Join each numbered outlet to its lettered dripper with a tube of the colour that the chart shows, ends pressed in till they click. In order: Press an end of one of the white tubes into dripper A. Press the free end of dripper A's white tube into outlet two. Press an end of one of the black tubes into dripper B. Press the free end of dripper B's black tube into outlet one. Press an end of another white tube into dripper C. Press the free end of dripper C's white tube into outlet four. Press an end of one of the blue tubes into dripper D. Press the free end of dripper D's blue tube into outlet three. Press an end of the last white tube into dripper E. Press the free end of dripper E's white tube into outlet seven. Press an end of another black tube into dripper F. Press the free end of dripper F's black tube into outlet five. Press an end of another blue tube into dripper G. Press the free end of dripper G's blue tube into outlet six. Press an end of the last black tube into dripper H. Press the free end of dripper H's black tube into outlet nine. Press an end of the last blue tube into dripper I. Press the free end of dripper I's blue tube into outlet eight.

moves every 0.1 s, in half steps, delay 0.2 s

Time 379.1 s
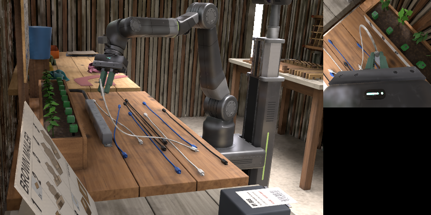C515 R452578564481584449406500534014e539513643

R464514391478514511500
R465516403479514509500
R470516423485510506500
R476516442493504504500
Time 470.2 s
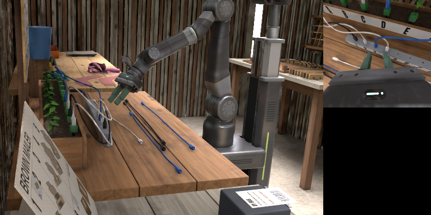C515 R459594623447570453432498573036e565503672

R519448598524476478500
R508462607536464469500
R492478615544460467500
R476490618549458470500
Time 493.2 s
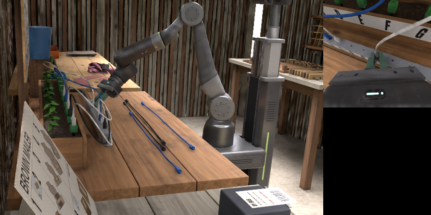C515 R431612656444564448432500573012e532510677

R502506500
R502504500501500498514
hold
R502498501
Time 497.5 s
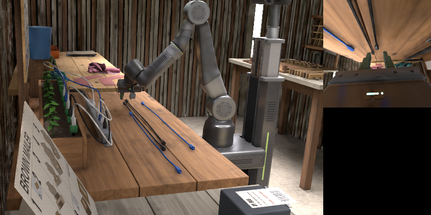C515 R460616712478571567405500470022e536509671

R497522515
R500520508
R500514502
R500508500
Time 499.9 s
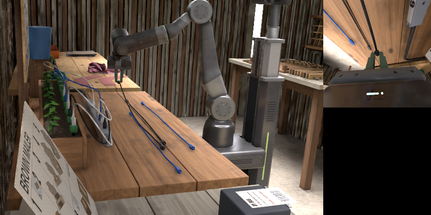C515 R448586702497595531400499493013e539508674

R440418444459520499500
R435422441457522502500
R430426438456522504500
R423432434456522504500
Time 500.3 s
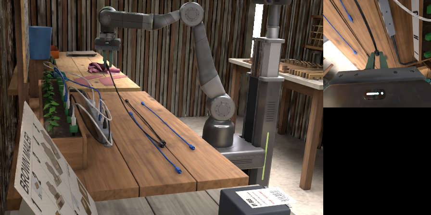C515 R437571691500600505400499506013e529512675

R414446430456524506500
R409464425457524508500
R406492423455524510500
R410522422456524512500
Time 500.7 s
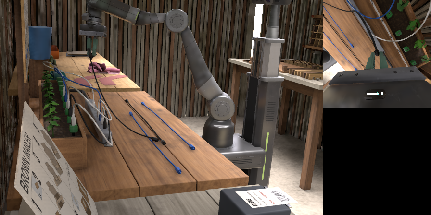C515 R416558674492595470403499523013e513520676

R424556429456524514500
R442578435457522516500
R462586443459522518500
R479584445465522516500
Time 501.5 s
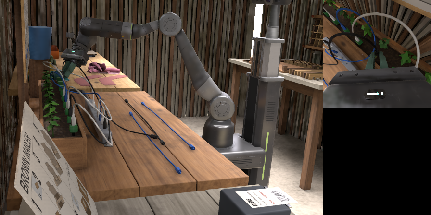C515 R400583650467570437411500546013e510522675

R506508488
hold
hold
hold
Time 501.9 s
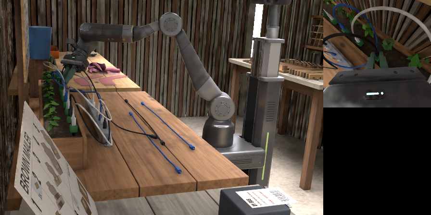C515 R400586647467570436411500546013e510522674

hold
hold
hold
R501498506
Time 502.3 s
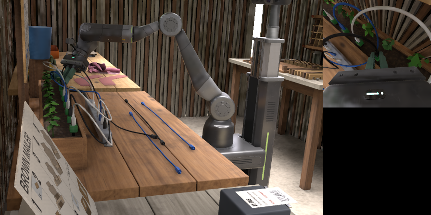C515 R400586647467570436411500546013e510522674

R499498513
R496498519
R497496521
R496496519
R499498513
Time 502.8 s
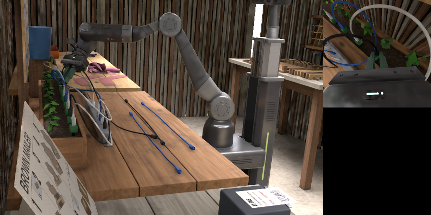C515 R399586650467570436411500546013e510523676

R501500506
hold
R502498500
hold
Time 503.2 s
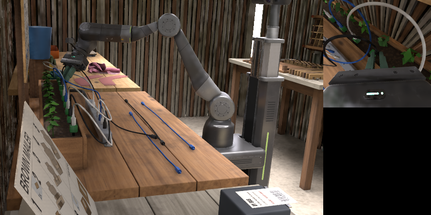C515 R399586652467570436411500546013e509523676

hold
hold
R504500491
R507502484
R509504477
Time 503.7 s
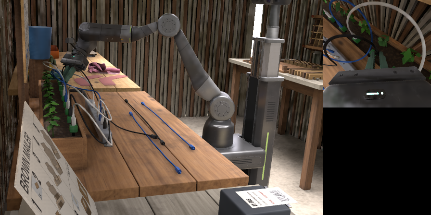C515 R399586652467570436411500546013e509523676

R509502477
R508500480
R507500486
R504500493
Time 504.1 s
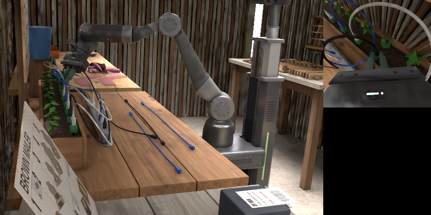C515 R400587648467570436411500546013e510522674

hold
hold
hold
hold
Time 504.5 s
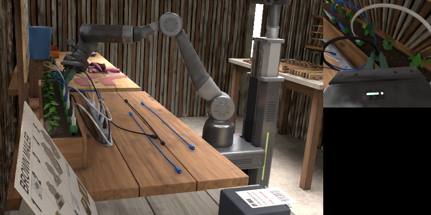C515 R401587646467570436411500546013e510522674

hold
hold
hold
hold
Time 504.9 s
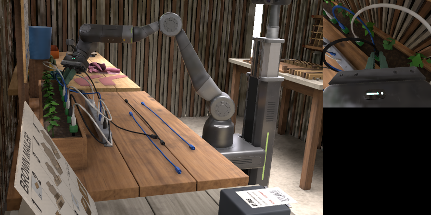C515 R400587646467570436411500546013e510522674

hold
hold
hold
hold
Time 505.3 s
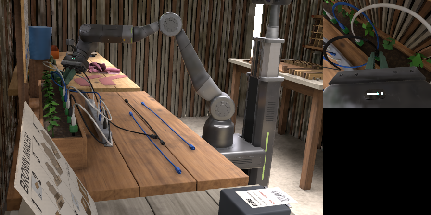C515 R400587646467570436411500546013e510522674

hold
R502500500498500500500
R502502501
R502508501
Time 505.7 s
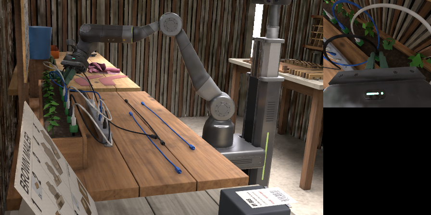C515 R400587646467569436411500546013e510522674

R504514499
R504518499
R502518500
R502522500
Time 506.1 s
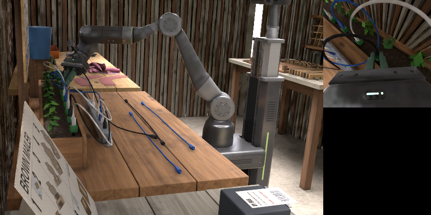C515 R401590647467569436411500546013e510522674

R502524500
R502522500
hold
hold
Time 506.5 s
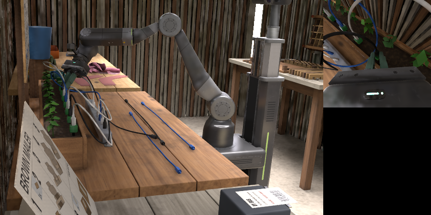C515 R401592647466568435411499546013e509523675

R502512500503500497515
R502508500503500497509
R501504498
R501496498502500500503
hold
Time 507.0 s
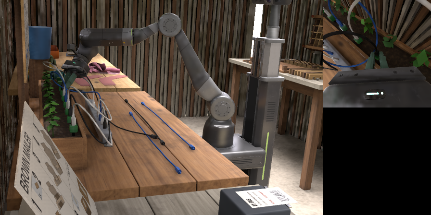C515 R401593647467569435411500546028e509523674

R505494503
R507486513
R514470525
R523454538501500498500
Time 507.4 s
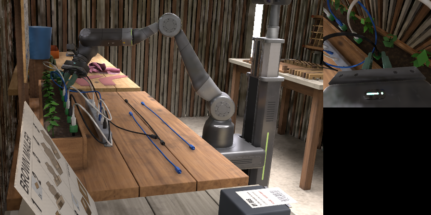C515 R401592647467569436411500546026e510522675

R527444547505500497500
R529432553507500496500
R532424556509500496500
R532420558511500495500
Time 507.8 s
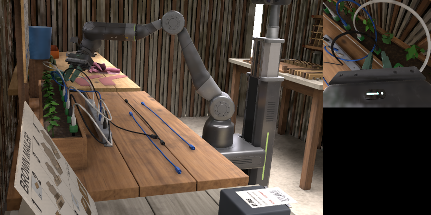C515 R406580657468572438411500546026e516518678

R532418556511500495500
R532418556509500494500
R531418554507500494500
R529424553505500497500
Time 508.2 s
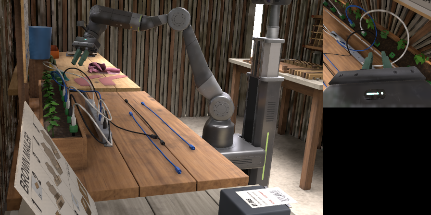C515 R413562670470577444411500546026e521515681

R531428546
R545434533505506497500
R559444515511514493504
R571474486518522488500
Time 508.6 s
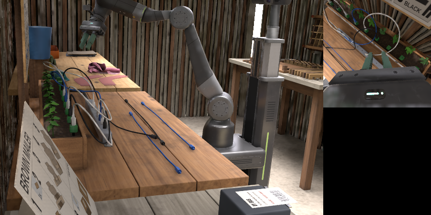C515 R418549679471579446412500547026e525513683

R575504460521528483507
R579524443524532478500
R585532435525536474503
R588538430524540470500
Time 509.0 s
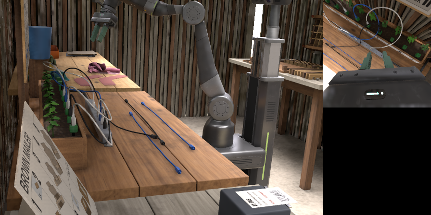C515 R433545675472588462421502562033e542507677

R586542427521540468500
R581546426519540467500
R579550424515540468500
R577554425513540466500
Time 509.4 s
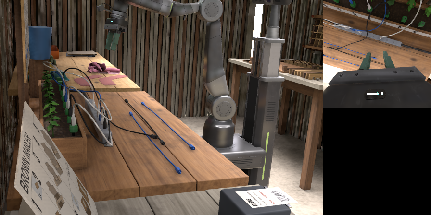C515 R453555658487598486447505584036e553504671

R575556423510540463500
R570560422505540462500
R568562421504542462500
R565564419502542463500
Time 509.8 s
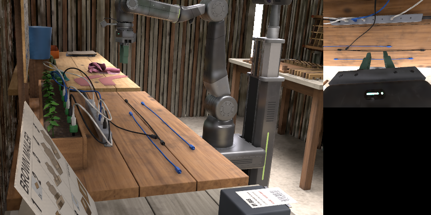C515 R469568641510599495476508597036e553504667

R563566418497542462500
R557570417493542463500
R552572416491542463500
R546576417489542463500
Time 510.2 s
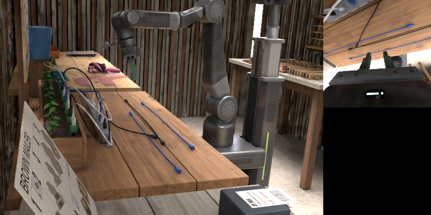C515 R482582624534593488509509599036e548506662

R541578419487544464500
R532578425484542467500
R523574433483540471500
R511566448484534477500
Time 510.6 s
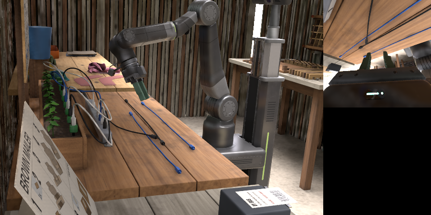C515 R490597609549583472537509592036e540509656

R502554463486526483500
R497538476491516490500
R497524488
R499512494
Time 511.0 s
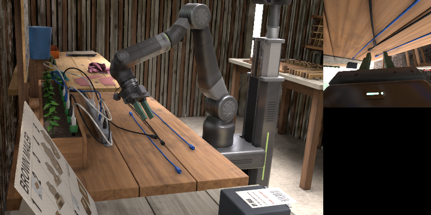C515 R493610598553571454558510581036e532513652

hold
hold
hold
hold
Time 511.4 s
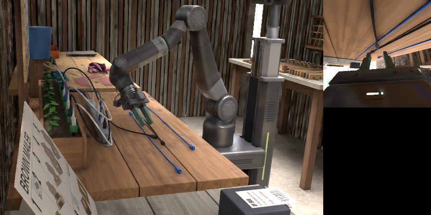C515 R492613597553570452559510580036e531514652

hold
R501498504
hold
R502498501
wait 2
R509502496498500500486
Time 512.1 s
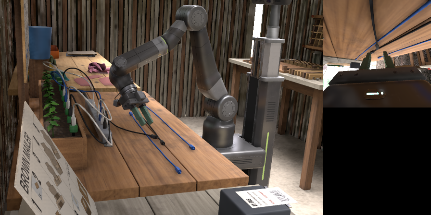C515 R492612597553570452559510580036e531514652

R516508490
R523514484498502499500
R525518482
R521524483
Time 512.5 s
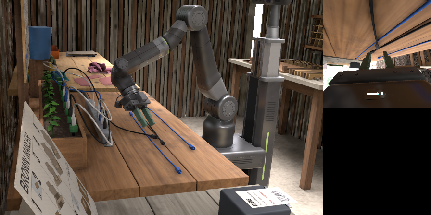C515 R495614595553570451559511580022e531514651

R520526487
R512524491
R507518494498500499500
R503514497
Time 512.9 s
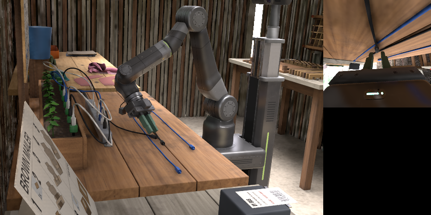C515 R499620592553569451560511580022e531515648

R502508501
hold
R500500502
R500500502500500500478
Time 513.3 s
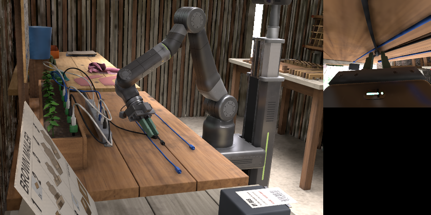C515 R499622591553568450560511579022e529516647

hold
hold
hold
hold
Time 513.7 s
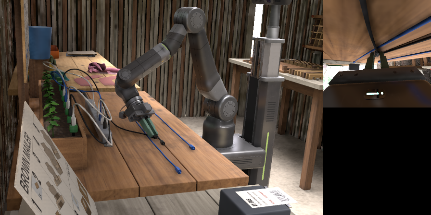C515 R499622592553568450560511579013e529516647

hold
hold
hold
hold
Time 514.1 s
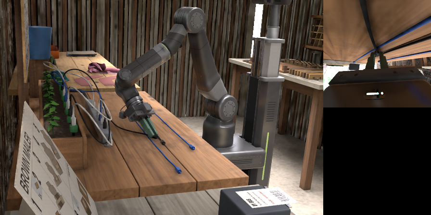C515 R499622592553568450560511579013e529516647

hold
hold
hold
hold
